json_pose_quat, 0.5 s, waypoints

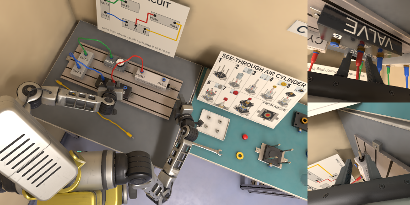R 373 -442 74, 89 5 -45, -45 20 -87, 33. L 470 -124 77, 76 -10 -64, 13 99 1, 33. Base. Camera 15 -221 1182, 30 -8 -95, -6 -100 6
{"right": {"position": [0.373, -0.442, 0.074], "rotation": [0.419, -0.547, 0.652, -0.317], "gripper": 0.033}, "left": {"position": [0.470, -0.124, 0.077], "rotation": [0.424, 0.062, 0.903, -0.025], "gripper": 0.033}, "base": [0.000, 0.000, 0.000]}

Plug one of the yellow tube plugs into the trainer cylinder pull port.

{"right": {"position": [0.374, -0.440, 0.077], "rotation": [0.416, -0.548, 0.654, -0.314]}, "left": {"position": [0.448, -0.121, 0.095]}}
